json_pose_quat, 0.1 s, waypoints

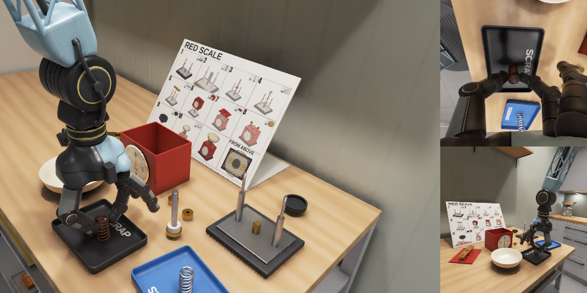R 494 -200 53, 5 -3 -100, 91 -41 6, 19, tips 0 -22 175, 30 94 176, 0 20 177, -30 96 176. Camera 72 -541 514, 84 25 -49, 34 -94 9
{"arm": {"position": [0.494, -0.200, 0.053], "rotation": [0.026, 0.841, 0.541, 0.012], "gripper": 0.019, "thumb": [0.000, -0.022, 0.175], "index": [0.030, 0.094, 0.176], "middle": [0.000, 0.020, 0.177], "ring": [-0.030, 0.096, 0.176]}}

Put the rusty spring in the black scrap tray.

{"arm": {"position": [0.495, -0.200, 0.050], "rotation": [0.027, 0.841, 0.541, 0.012], "gripper": 0.004, "thumb": [0.000, -0.017, 0.173], "index": [0.030, 0.095, 0.175], "middle": [0.000, 0.009, 0.173]}}
